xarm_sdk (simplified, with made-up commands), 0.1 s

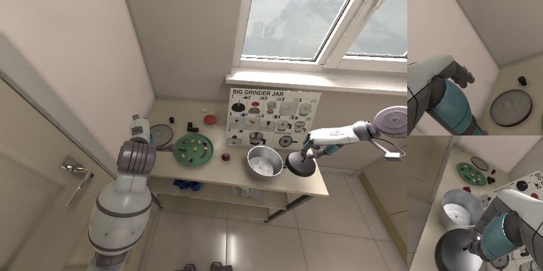R 437 -457 981, 1 1 -100, 49 87 1, 0, tips 22 50 152, 25 72 155, 8 56 79. L 557 201 1008, 40 14 -91, -85 -30 -42, 119, tips 21 14 152, 30 -130 154, 6 -130 154. Base. Camera 142 -6 1511, 63 -5 -78, -7 -100 0
right.set_servo_cartesian([436.6, -456.7, 980.8, 179.5, 0.2, 150.5])
right.set_gripper_position(0)
right.move_thumb(21.6, 49.5, 152.4)
right.move_index(24.8, 71.7, 154.6)
right.move_middle(8.5, 55.8, 78.8)
left.set_servo_cartesian([556.6, 200.8, 1007.6, -154.9, 0.0, -70.5])
left.set_gripper_position(850)
left.move_thumb(21.4, 13.6, 151.9)
left.move_index(29.9, -129.7, 153.6)
left.move_middle(5.8, -130.2, 154.5)
base.move(0.0, 0.0, 0.0)

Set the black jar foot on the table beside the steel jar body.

right.set_servo_cartesian([435.0, -459.0, 936.1, 179.5, 0.2, 152.1])
right.move_thumb(25.1, 61.9, 148.1)
right.move_index(26.2, 59.4, 150.2)
right.move_middle(8.4, 55.8, 78.6)
left.set_servo_cartesian([557.0, 201.0, 1008.6, -154.9, 0.0, -70.5])
left.move_thumb(21.4, 13.5, 151.9)
left.move_index(30.0, -129.6, 153.6)
left.move_middle(5.8, -130.1, 154.5)
base.move(0.0, 0.1, 0.0)
